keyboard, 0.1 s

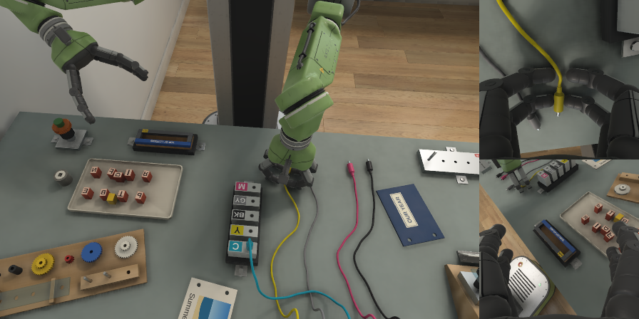R -269 474 480, 65 57 -50, -69 18 -70, 126, tips 18 -74 147, 18 74 147, -18 74 147, -18 -74 147. L 105 626 361, 0 100 0, -94 0 35, 11, tips 19 15 131, 18 -12 130, -18 -13 131, -18 13 131. Base. Camera 625, 0 84 55, 100 1 0

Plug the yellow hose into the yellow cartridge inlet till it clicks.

L> x8 thumb 0 -1 -1 index 0 1 0
